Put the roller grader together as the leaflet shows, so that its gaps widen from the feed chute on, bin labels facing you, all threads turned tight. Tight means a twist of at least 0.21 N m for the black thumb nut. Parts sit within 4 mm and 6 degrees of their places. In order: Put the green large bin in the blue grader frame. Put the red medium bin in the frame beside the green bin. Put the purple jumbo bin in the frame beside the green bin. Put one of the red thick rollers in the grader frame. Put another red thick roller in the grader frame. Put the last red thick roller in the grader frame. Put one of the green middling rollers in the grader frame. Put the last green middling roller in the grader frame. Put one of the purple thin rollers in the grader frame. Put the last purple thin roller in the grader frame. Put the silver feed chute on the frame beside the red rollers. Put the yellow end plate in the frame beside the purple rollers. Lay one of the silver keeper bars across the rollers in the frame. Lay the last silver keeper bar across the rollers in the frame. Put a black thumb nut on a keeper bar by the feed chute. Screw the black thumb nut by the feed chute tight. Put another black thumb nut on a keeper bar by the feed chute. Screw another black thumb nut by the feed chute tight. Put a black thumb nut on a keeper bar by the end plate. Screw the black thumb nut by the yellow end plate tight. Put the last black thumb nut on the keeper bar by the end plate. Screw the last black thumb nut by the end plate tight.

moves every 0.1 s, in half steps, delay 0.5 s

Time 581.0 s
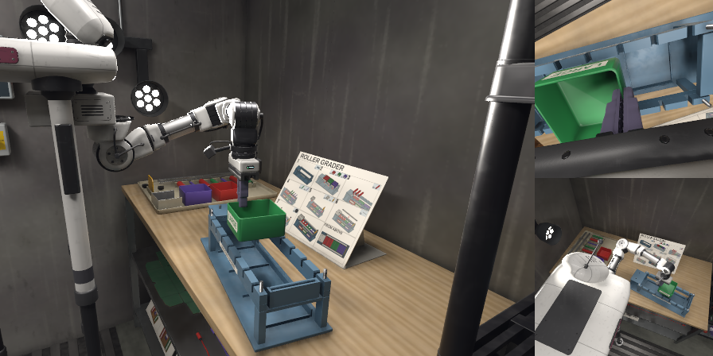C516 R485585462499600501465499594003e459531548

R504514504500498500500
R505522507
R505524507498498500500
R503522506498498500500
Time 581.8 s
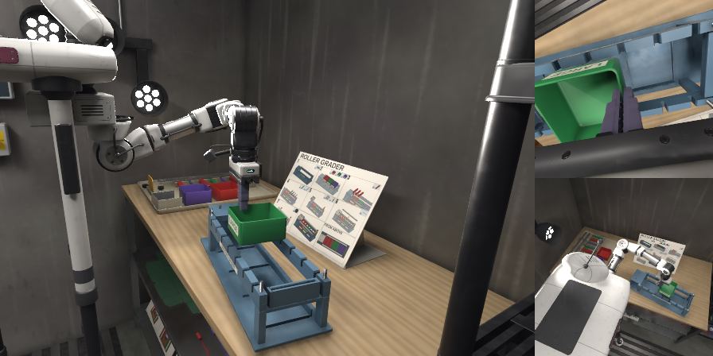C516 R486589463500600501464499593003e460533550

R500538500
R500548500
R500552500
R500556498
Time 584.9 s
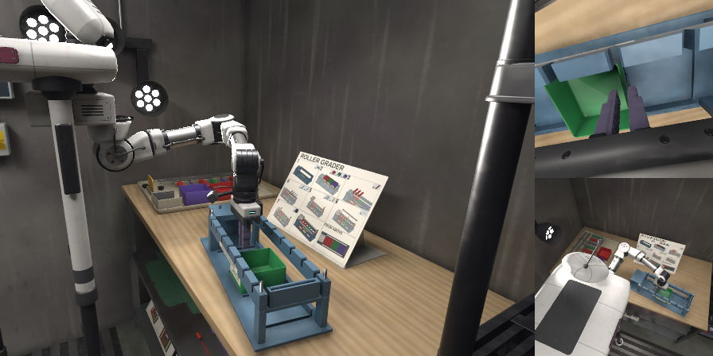C516 R486609464500600500463500593013e461541551

R491494604500466502500
R488496609500466500500
R488496611502468500500
R490496612502468500500
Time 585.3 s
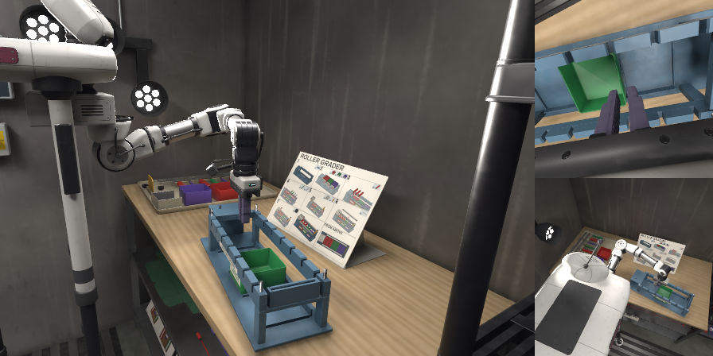C516 R486596470500600500458500591013e455535558

R490496612500466500500
R488498611500466500500
R488498611502466500500
R490498612502466500500
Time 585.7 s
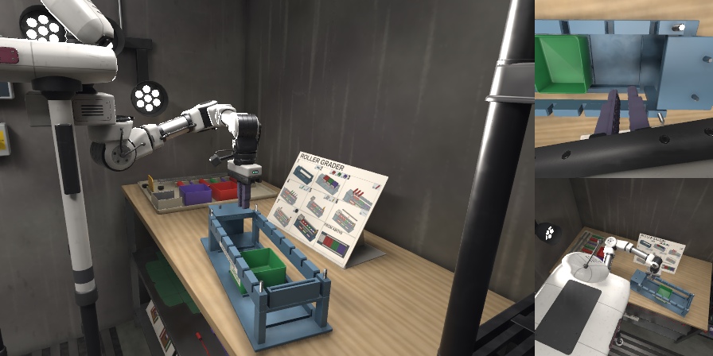C516 R484594492500600499437501578013e441535575

R490500612500468500500
R490504612500468500500
R488506611500466500500
R488508611502466500500
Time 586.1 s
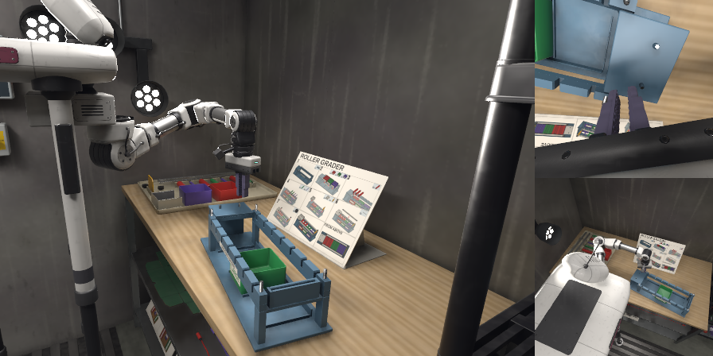C516 R481594515500600499420501561013e423535588

R488510611502466500500
R490512610500466500500
R490516610500466500500
R488516609502466500500
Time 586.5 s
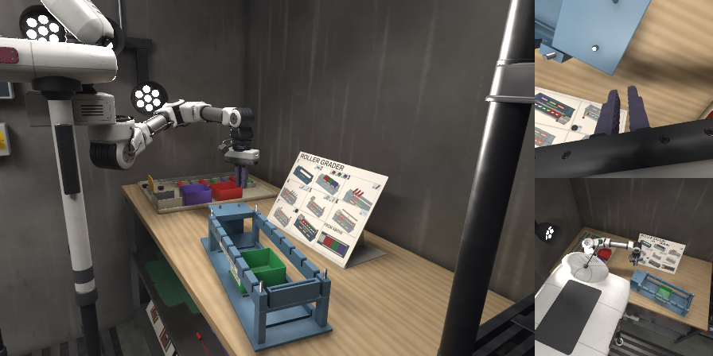C516 R479594539500600499408501540013e405537595

R488518609502466500500
R488520609500468500500
R490522610500468500500
R490522610500466500500
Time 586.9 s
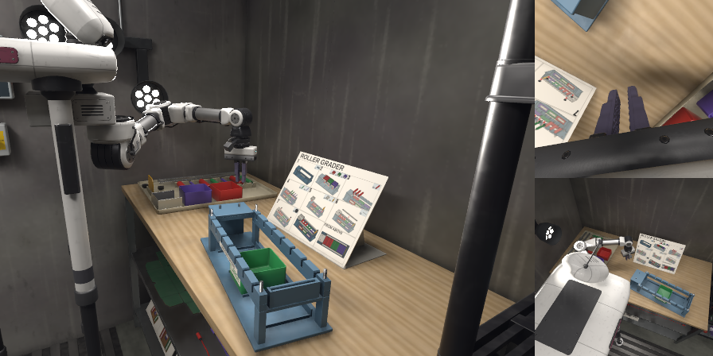C516 R477596562501600499401501516013e392539598

R490522608502466500500
R488522607502466500500
R488522607500466500500
R488522609500468500500
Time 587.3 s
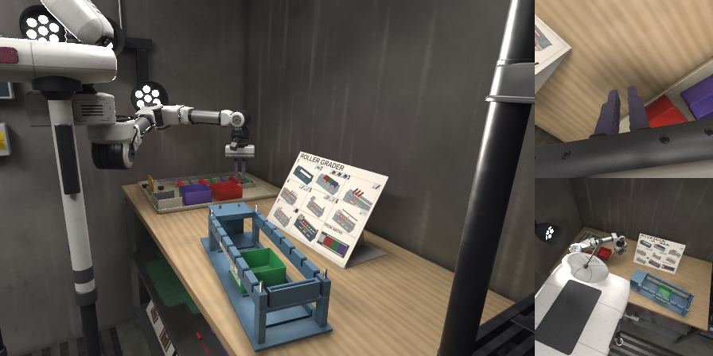C516 R475600585500600500400500492013e384542599

R490524608500468500500
R492518584502474500500
R496508542
hold
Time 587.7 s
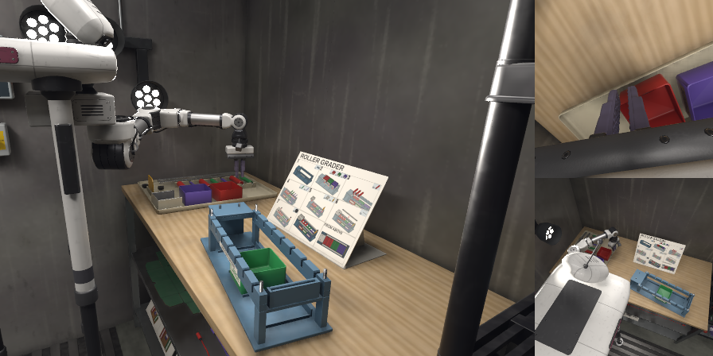C516 R472605608500600500405500468013e382545600

hold
hold
R502526498
R502548496500498500500
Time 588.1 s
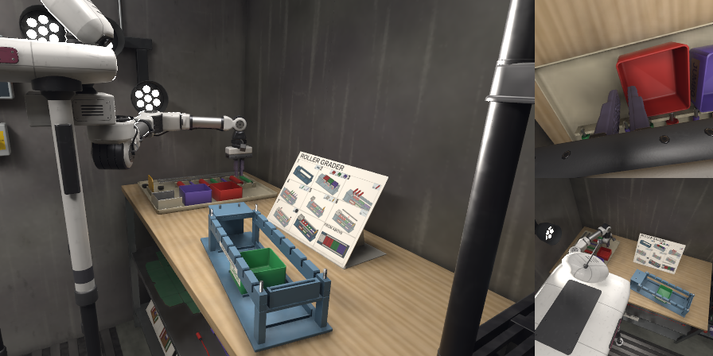C516 R471609627500600500414500449013e384548600

R502556496
R500546500
R500540500
R500534500
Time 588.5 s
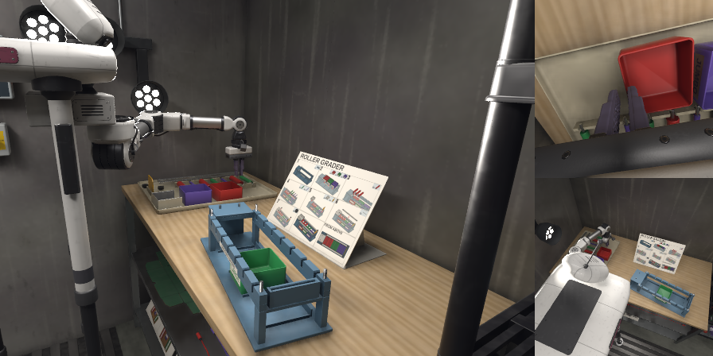C516 R471609627500600501414501449013e384549600

R500522500
R500508500
R500500500
R500500500500500500488
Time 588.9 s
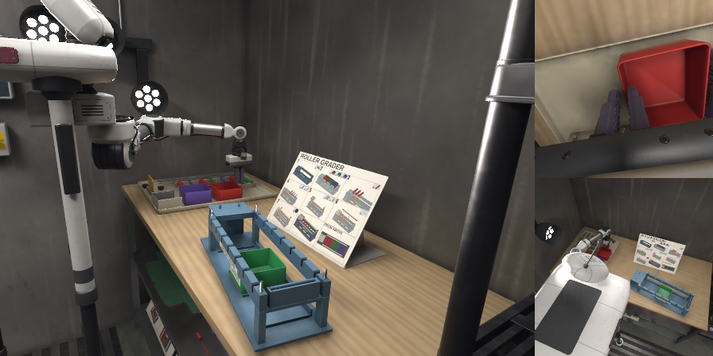C516 R471620627500600501414500449013e384553601

hold
hold
hold
hold
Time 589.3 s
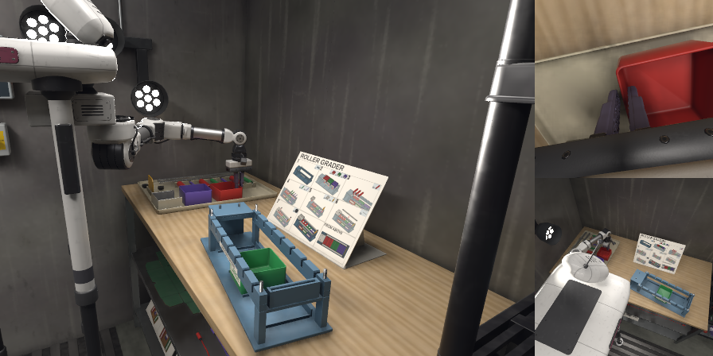C516 R471623627500600501414500449013e384555601

hold
hold
hold
R500462500
R500426498
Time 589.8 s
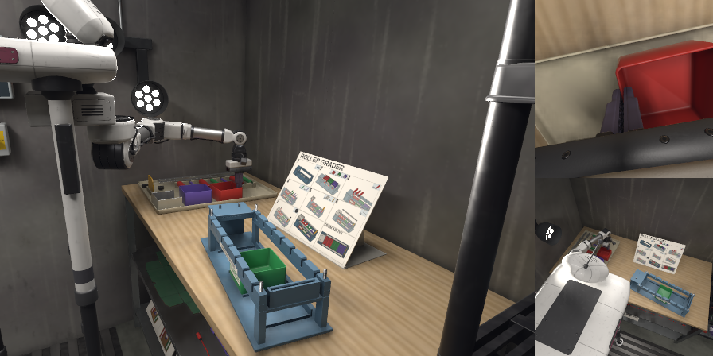C516 R471624627500600501414500449003e385555601

R501410488
R504420476
R510438461500490502500
R515452445500480502500
R521456424500474500500
R524454410500472500500
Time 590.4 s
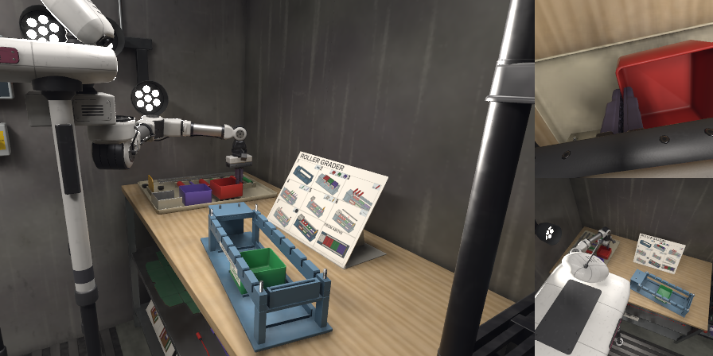C516 R471614627500600501414501448003e384549601

R525452402498472500500
R525452400498472500500
R525454400498470500500
R525454400500470500500
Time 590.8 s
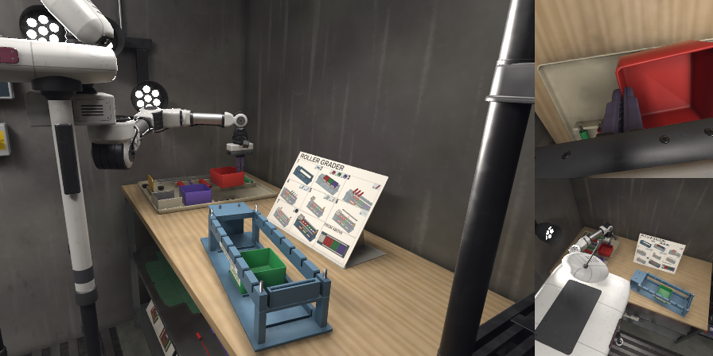C516 R473601617500600501420500441003e385542599

R525454402500472502500
R525452402498472502500e543484490
R525452402498472500500e545490490
R525454402498470500500e548482484
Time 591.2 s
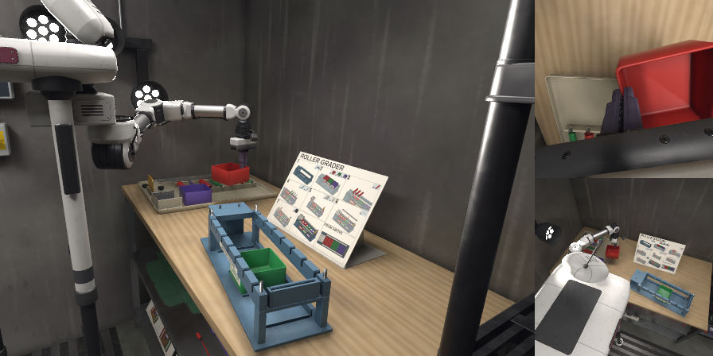C516 R478592597500600501434501425003e388534597

R525454400500470500500e554490485
R523456400500468500500e556488481
R521466400498466500500e554480477
R517472403498464500500e554490479
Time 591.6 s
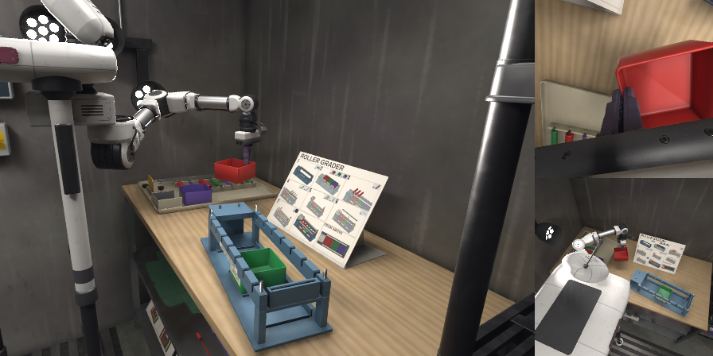C516 R484582576500600501451500413003e397529594

R513482407498464500500e552496479
R508492410498464500500e546492476
R503500406500468500500e552504479
R499510398500474500500e556508477
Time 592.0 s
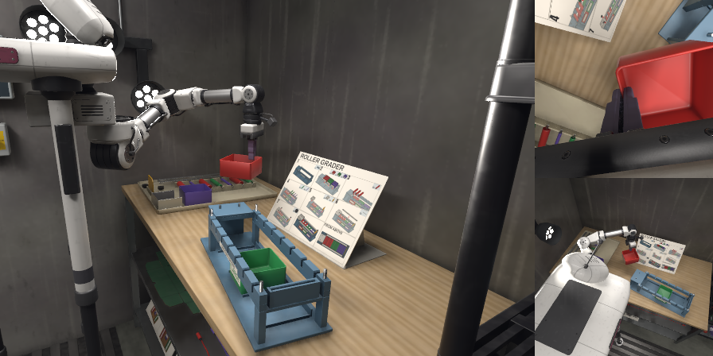C516 R489573555500600501472501404003e408525590

R496524395498476500500e555504473
R489534397498472500500e558518475
R483544400498470500500e557522475
R478554406498472500500e549512472
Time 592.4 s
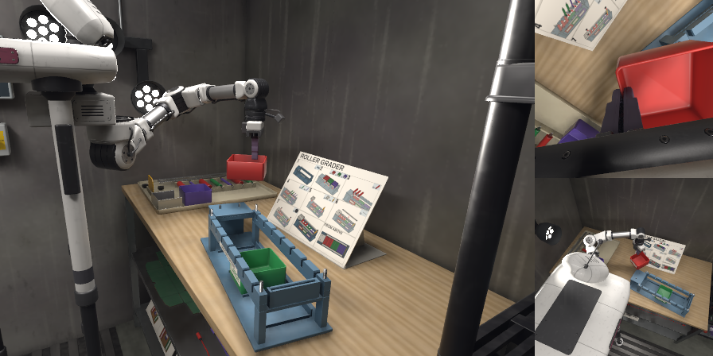C516 R491570536500600501498501400003e418524585

R476562411498472502500e551522473
R475560419498472500500e555540475
R485540448498482500500
R494514481
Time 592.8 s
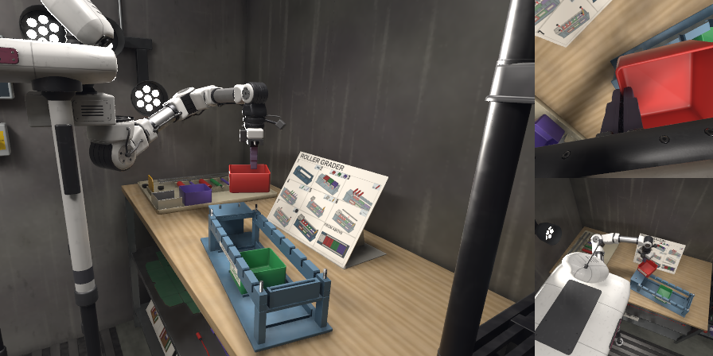C516 R489575514500600501518501402003e431527580

hold
hold
R500510500
R498522500
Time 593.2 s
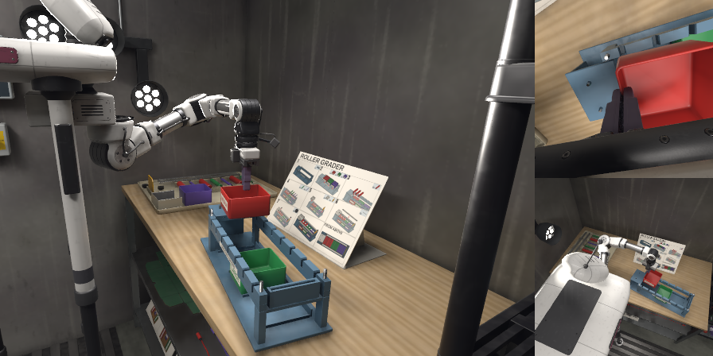C516 R484588496500600501537500407003e440532574

R498526500
R498526500
R500528500
R500534500
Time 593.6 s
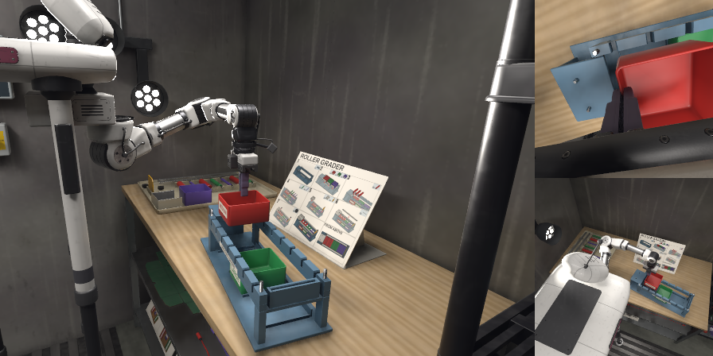C516 R484589495500600500537500407003e440533575

R500544500
R500556500
R500560498
R500560498
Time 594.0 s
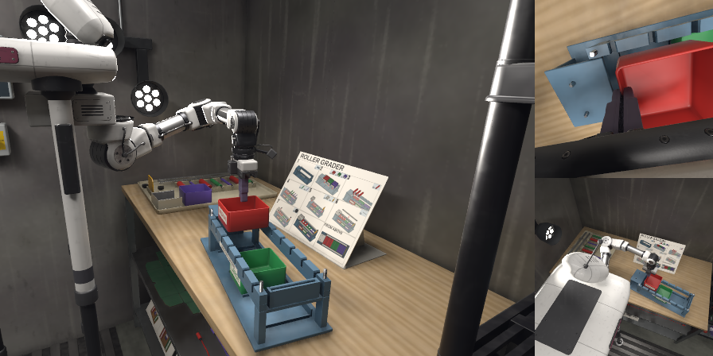C516 R483594495500600500537500407003e441535575

R500560500
R500558500
R500546500
R500532500
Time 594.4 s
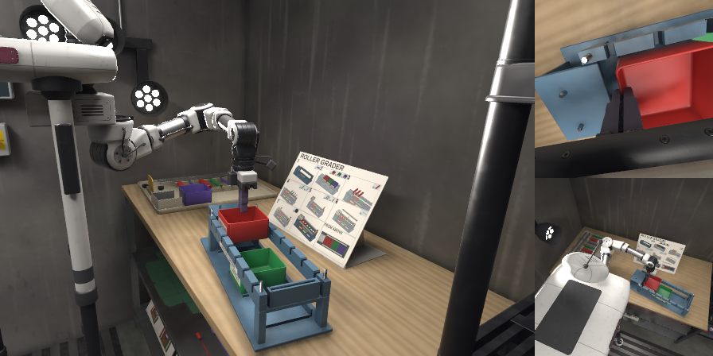C516 R483604495500600500537500407003e442540575

R500524500
R500518500
R500510500
hold
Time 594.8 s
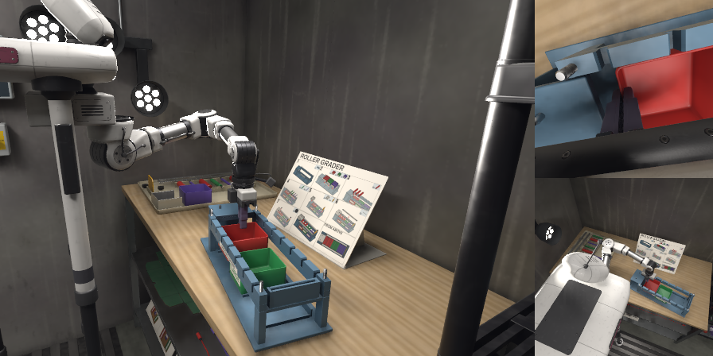C516 R483617495500600500537500407003e444545575

hold
R500502500500500500510
R500502500500500500508
hold
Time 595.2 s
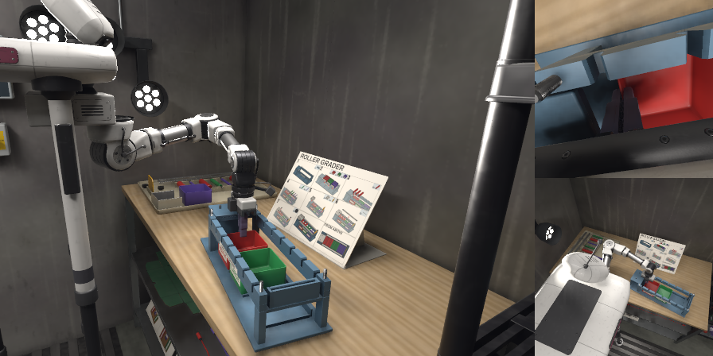C516 R483622495500600500537500407003e444547575

hold
hold
hold
R500480500
R500444500e494478499
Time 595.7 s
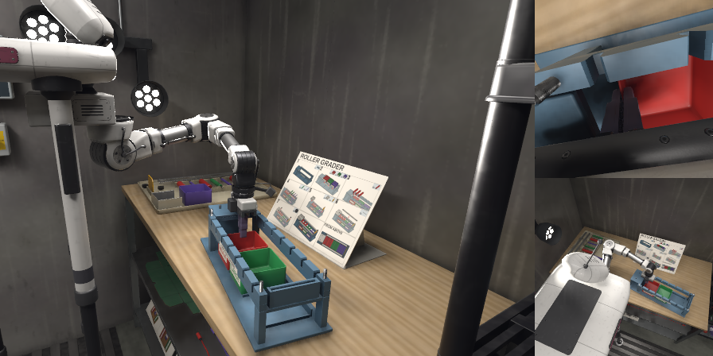C516 R483622495500600500537500407010e445547575

R500416500e490466501
R498408500
R495414512500500500504
R487424529
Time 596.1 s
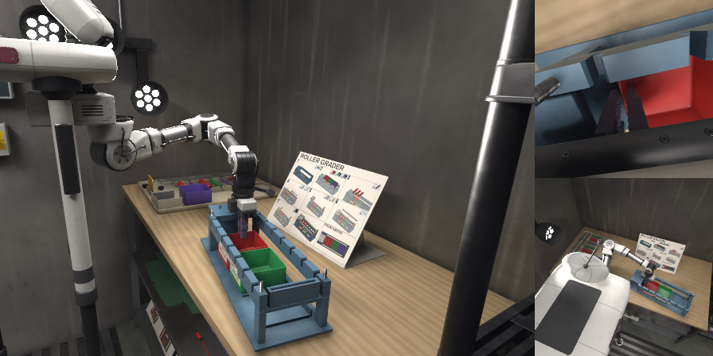C516 R483622495500600500537500407011e444546576

R475444554
R462470581502498502500
R455488596
R451496602500498500500
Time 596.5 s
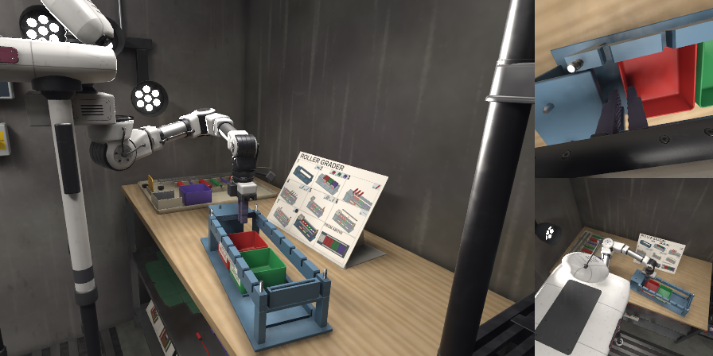C516 R483605495500600500537500407011e441539576

R451496602500498500500e390520556
R451496602e389522546
R453498602502498500500e388522538
R453498602
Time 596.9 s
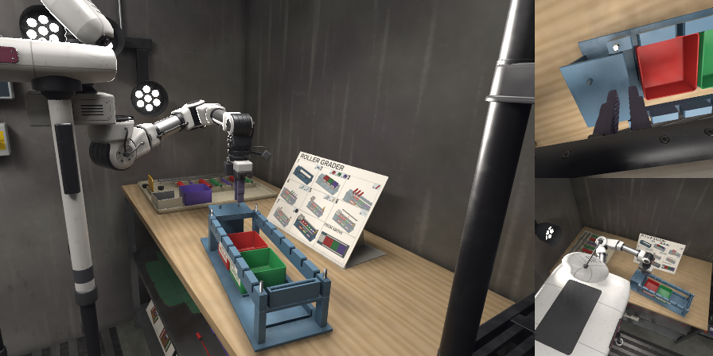C516 R477595508500600500538500408015e426535586

R453500602
R451504600500498502500
R451506600
R451506602502498500500
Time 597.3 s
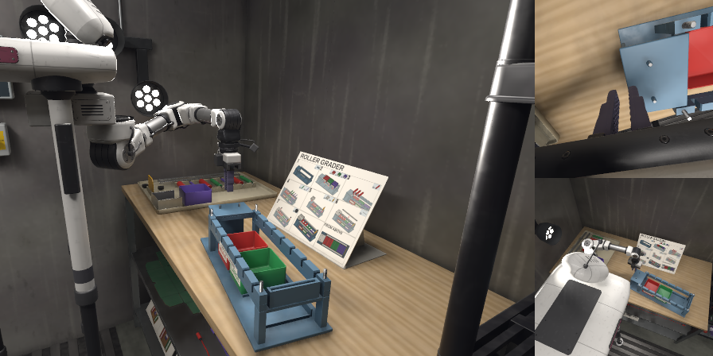C516 R467594529500600500539500408015e402540597

R453510602502498500500
R453512600
R453516600500498502500
R451518600e427532483
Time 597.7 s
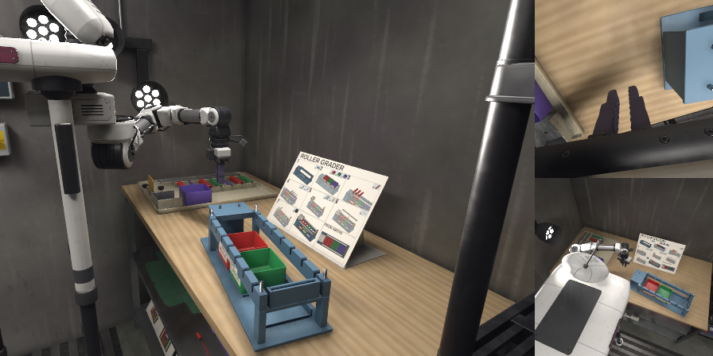C516 R457594551500600499540499408015e379545600

R451520598502498500500
R451522598502498500500
R453522598
R453524598500498500500
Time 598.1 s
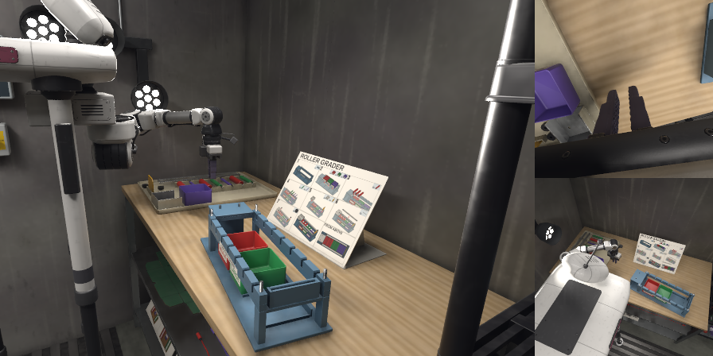C516 R447596572500600500541500409015e359550598

R453524598
R453526598502498500500
R453526598502498500500
R453526598502498500500
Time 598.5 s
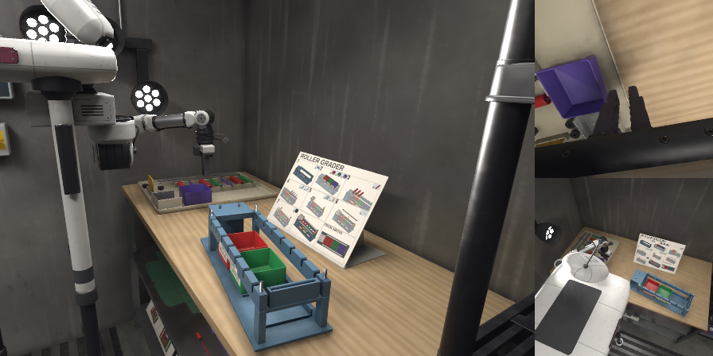C516 R437601592500600499542500409015e347556594

R463520575
R483510537
hold
hold
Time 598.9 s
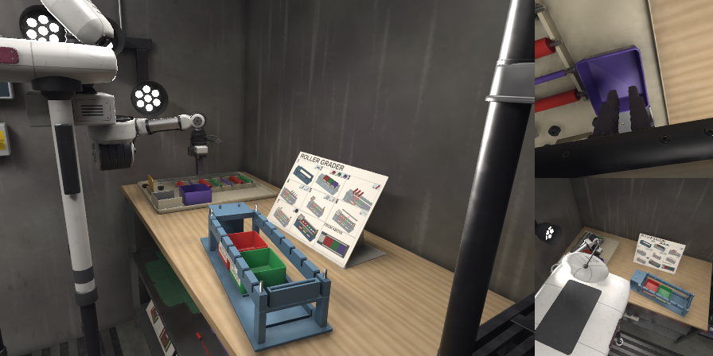C516 R428606613500600500543500410015e340559591

R500498500500498500500
hold
R504512500500502500500
R510536499500504502500
